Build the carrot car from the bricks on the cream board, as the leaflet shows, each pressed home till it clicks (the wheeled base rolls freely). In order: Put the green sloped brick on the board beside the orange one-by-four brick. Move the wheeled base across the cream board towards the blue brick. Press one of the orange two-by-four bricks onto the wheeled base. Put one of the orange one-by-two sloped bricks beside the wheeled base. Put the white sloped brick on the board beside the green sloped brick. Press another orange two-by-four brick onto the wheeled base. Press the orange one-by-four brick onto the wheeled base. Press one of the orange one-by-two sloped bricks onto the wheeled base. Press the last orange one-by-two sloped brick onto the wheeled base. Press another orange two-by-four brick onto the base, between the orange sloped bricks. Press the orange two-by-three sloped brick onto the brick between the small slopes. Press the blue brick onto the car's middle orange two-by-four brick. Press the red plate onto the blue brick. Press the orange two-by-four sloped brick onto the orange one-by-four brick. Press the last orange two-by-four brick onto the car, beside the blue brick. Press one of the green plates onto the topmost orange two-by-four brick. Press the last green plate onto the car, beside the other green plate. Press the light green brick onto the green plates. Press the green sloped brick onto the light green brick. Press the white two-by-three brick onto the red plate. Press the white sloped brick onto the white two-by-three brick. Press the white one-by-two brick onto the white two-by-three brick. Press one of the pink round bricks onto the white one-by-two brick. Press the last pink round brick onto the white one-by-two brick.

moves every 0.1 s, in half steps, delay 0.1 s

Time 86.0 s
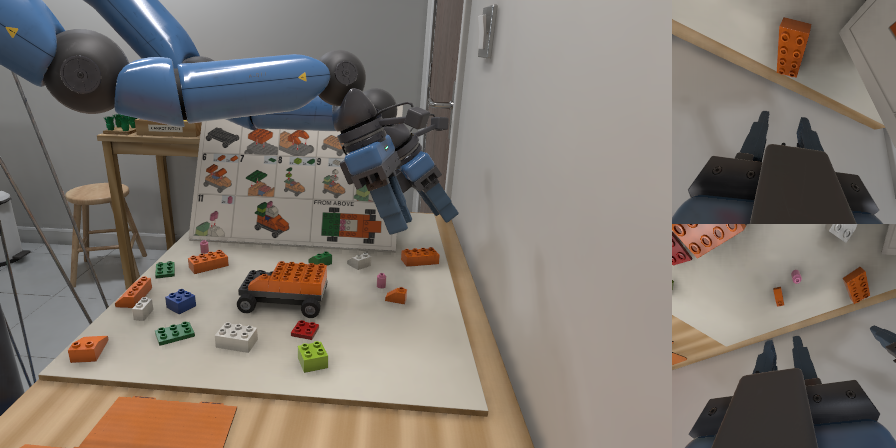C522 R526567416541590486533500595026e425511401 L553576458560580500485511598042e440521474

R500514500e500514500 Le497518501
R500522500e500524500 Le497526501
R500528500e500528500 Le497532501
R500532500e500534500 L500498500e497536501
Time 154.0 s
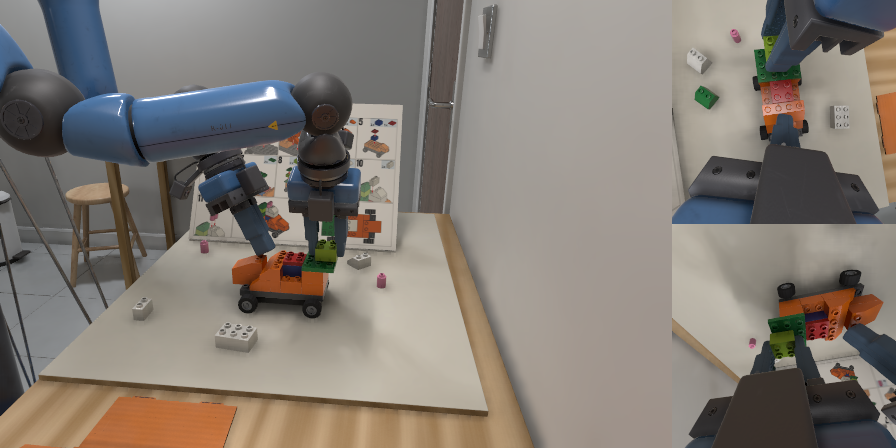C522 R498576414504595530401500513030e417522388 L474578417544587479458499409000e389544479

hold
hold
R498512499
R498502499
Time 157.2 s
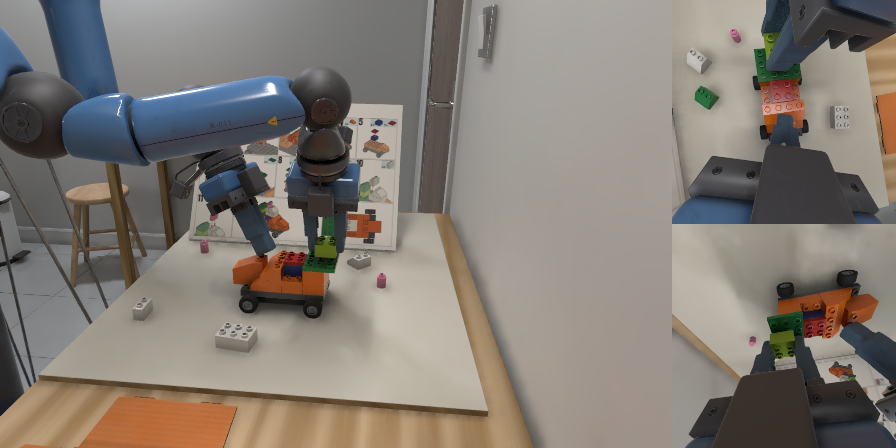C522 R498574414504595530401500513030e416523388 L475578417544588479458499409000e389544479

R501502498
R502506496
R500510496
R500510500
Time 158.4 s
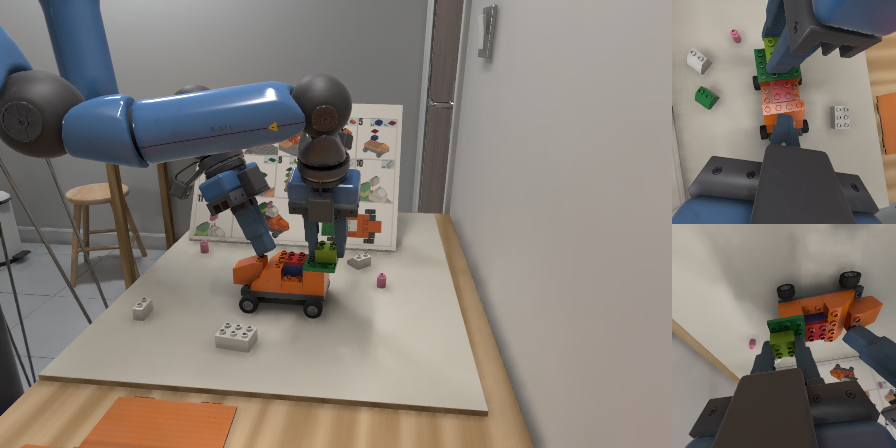C522 R498576414504596529401500513030e416523388 L475578417544587479458500409000e389544479

hold
hold
R500508500 L500492500
R500502500500500500510 L500480500
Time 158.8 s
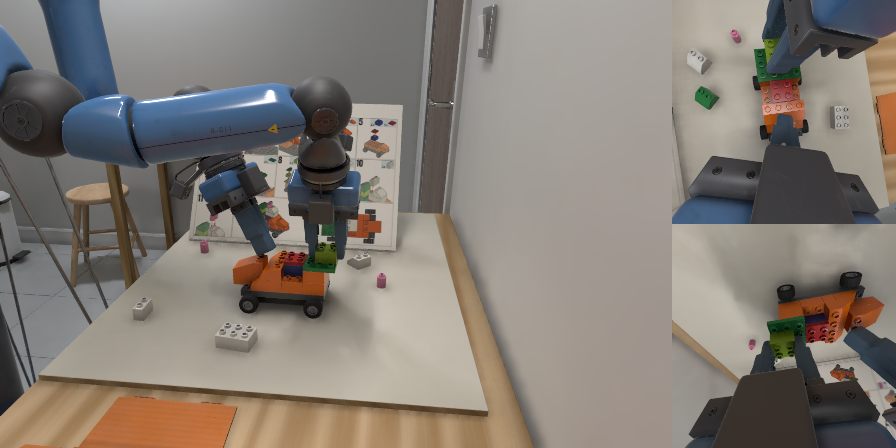C522 R498577414504595530401500513030e417522388 L474578417544587479458499409000e389544479

R500502500500500500507 L503480499
hold
hold
hold
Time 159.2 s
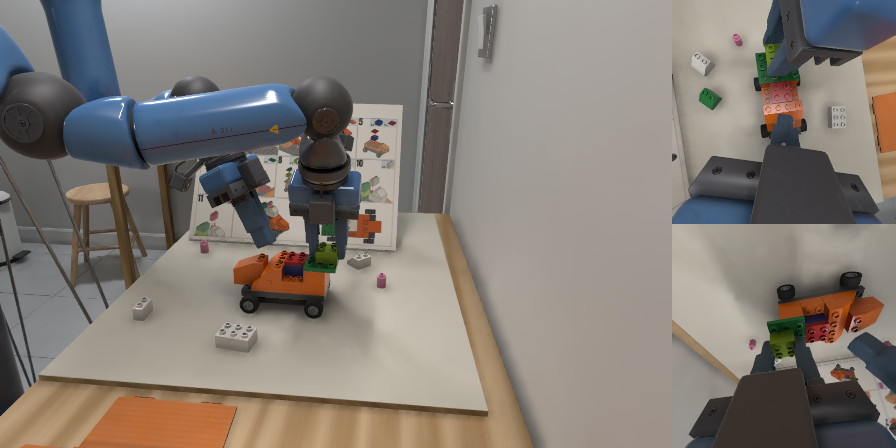C522 R498577414504595530401500513037e416523388 L475575417543588479458499409000e390544479

hold
L501500503502500501540
L498494519505504504540
R500496500 L495486540507510508540
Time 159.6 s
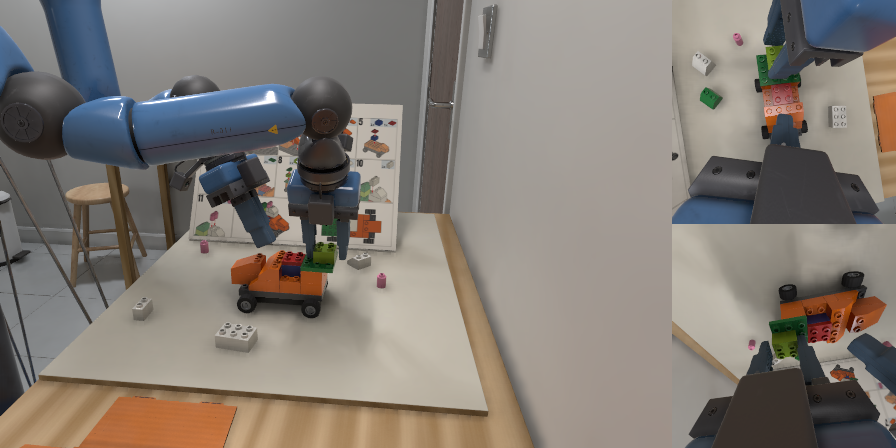C522 R498577414504595530401500513037e416523388 L475575418543588480458500409000e390544479

R500472500 L496490562514516513540
R499452497499496497500 L504502579519522517540
R494456489493472486500 L522514587522528523533
R488474479488444473462 L540524586526532529500
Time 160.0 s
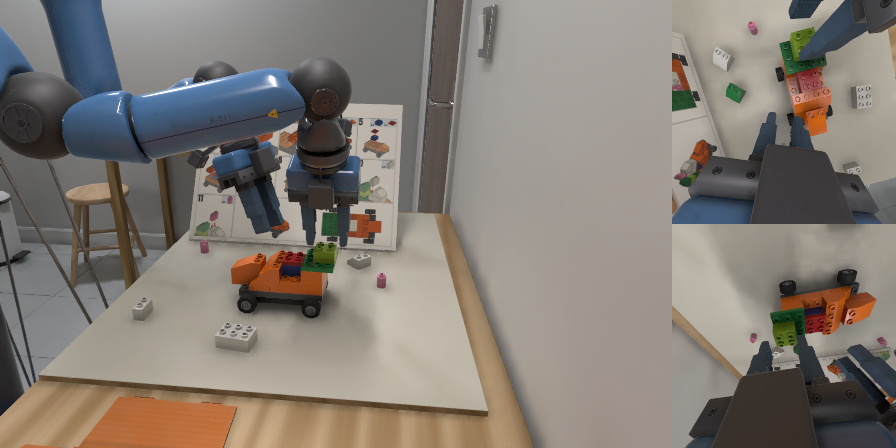C522 R498570414505596529400503509037e416523388 L475574432530594485445504417031e391544480

R485490476484432467500 L560530571524534529500
R484498473481430465500 L569536551521532527500
R483502475478428466500 L567538532514524522500
R483504475476428470500 L555538519510518516500
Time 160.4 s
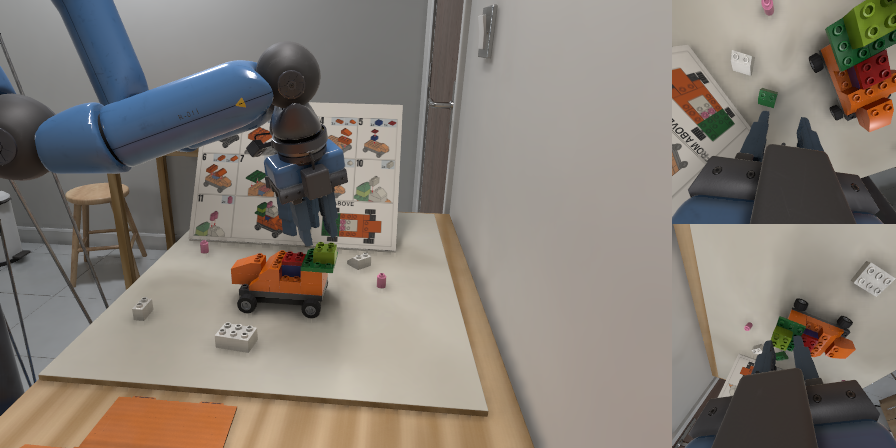C522 R494568408517596522413525458021e408529387 L488581446507600496426503433042e408540476

R483506475474428471500 L535536509507512510500
R484508473471428472500 L519532502505506504500
R481508474470430473500 L507520499502502501500
R481510474468430474500 L503504499
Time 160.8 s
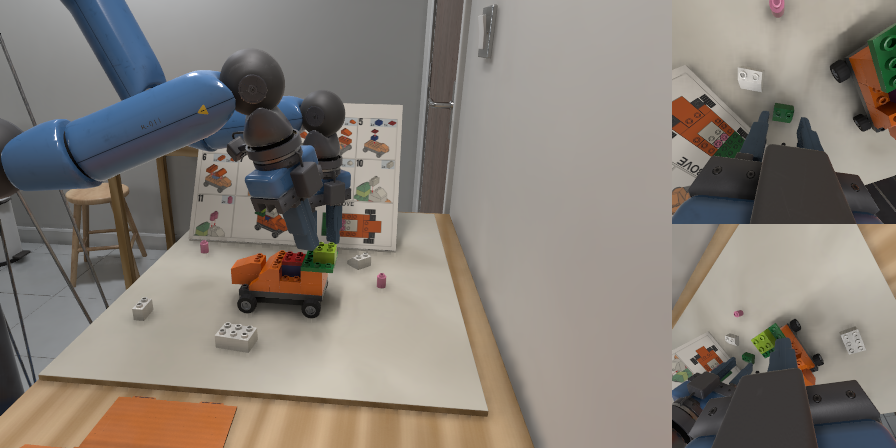C522 R491569402528595514455526415000e399534386 L495589448499600500421500439042e419535474

R484516473465432475500
R485518476466436478500
R487522481471448482500
R491522487479464488500
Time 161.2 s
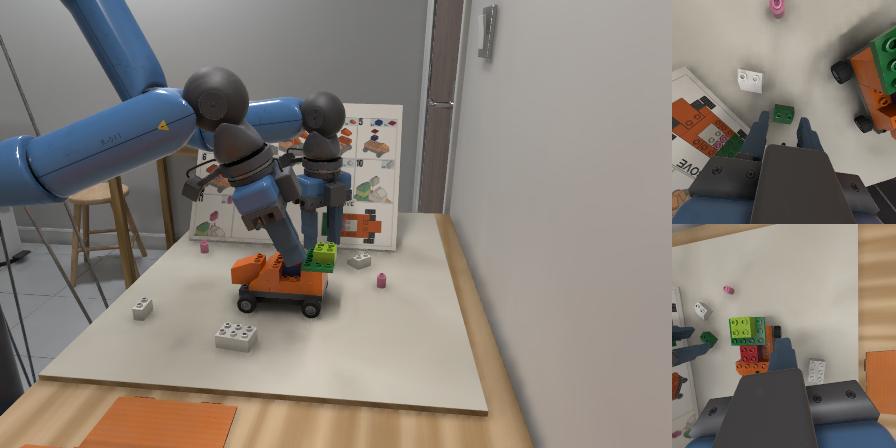C522 R487573397539592508505507400000e388539384 L495589448500600500421500439042e419535474

R496514494489482495500
hold
hold
R499500502500500500500
L500502500
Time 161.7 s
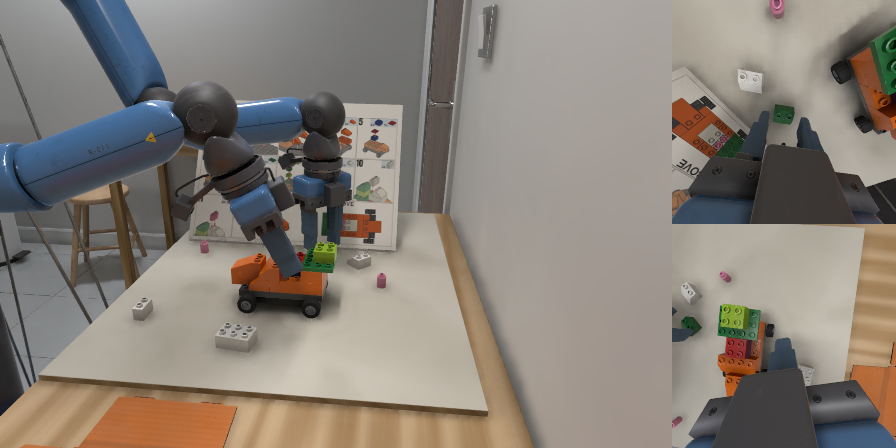C522 R486575395542591506517499401000e384540384 L495589448500600500421500439042e419535474

L500512500
L500524500500498500500
L501530498
L500532500
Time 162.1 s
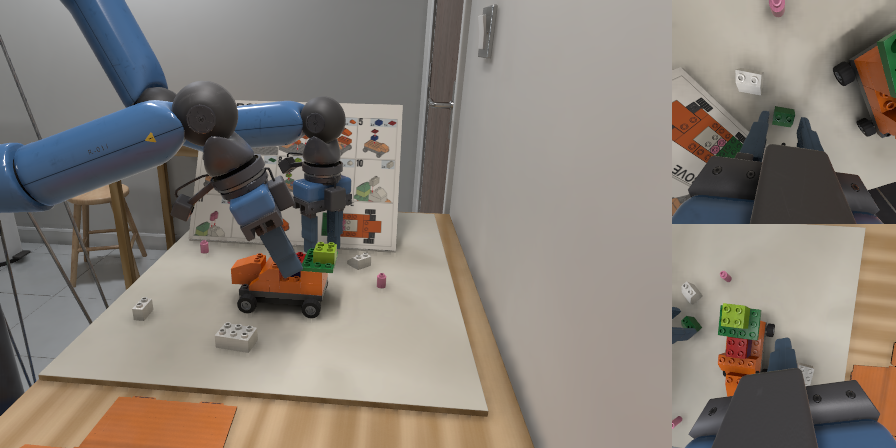C522 R486575396542591506517499401000e384540384 L495592448500600500421500439042e419535473

L500526500
L500518500
hold
hold
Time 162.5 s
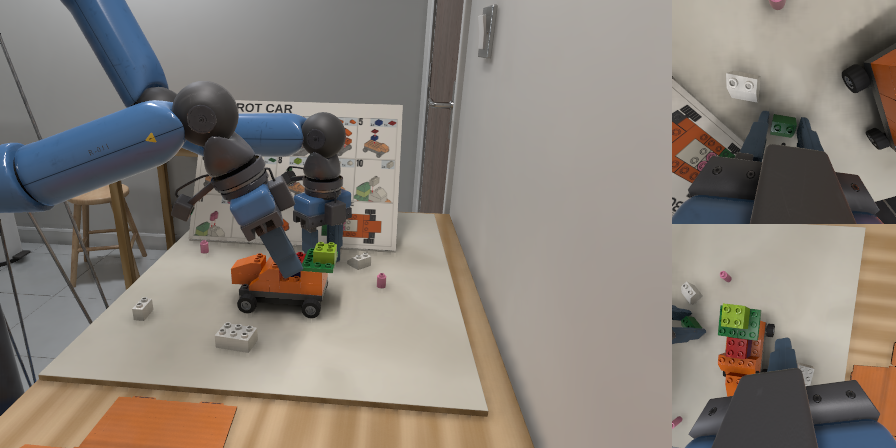C522 R486576396542591506517499401000e384540384 L495598448500600500421500438042e420534473

L500500500500500500460
L498500499500500500460
L500500500500500500460
hold
